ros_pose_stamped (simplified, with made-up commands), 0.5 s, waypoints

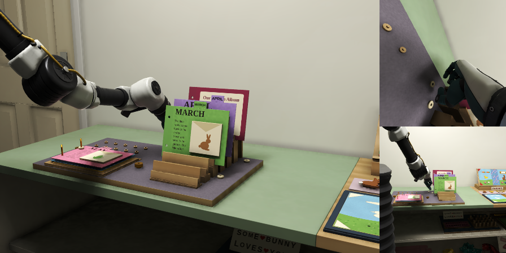R 473 -589 43, -4 -43 -90, 99 -10 0, 16, tips 17 25 107, 17 68 108, 6 43 74, -10 40 66, -21 39 59. Base. Camera -781 -877 400, 95 20 -23, 20 -98 -1
pose: {position: {x: 0.4732, y: -0.5894, z: 0.0433}, orientation: {x: 0.724, y: 0.653, z: -0.164, w: 0.150}}
gripper: {position: 0.0156}
thumb: {thumb_x: 0.0172, thumb_y: 0.0253, thumb_z: 0.1067}
index: {index_x: 0.0170, index_y: 0.0683, index_z: 0.1078}
middle: {middle_x: 0.0062, middle_y: 0.0435, middle_z: 0.0744}
ring: {ring_x: -0.0096, ring_y: 0.0400, ring_z: 0.0662}
little: {little_x: -0.0209, little_y: 0.0393, little_z: 0.0592}
base: {forward: 0.0000, left: 0.0000, turn_left: 0.000}

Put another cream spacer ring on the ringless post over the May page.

pose: {position: {x: 0.4631, y: -0.5739, z: 0.0463}, orientation: {x: 0.724, y: 0.653, z: -0.164, w: 0.150}}
gripper: {position: 0.0157}
thumb: {thumb_x: 0.0171, thumb_y: 0.0256, thumb_z: 0.1067}
index: {index_x: 0.0169, index_y: 0.0678, index_z: 0.1078}
middle: {middle_x: 0.0062, middle_y: 0.0440, middle_z: 0.0742}
ring: {ring_x: -0.0105, ring_y: 0.0401, ring_z: 0.0659}
little: {little_x: -0.0206, little_y: 0.0393, little_z: 0.0592}
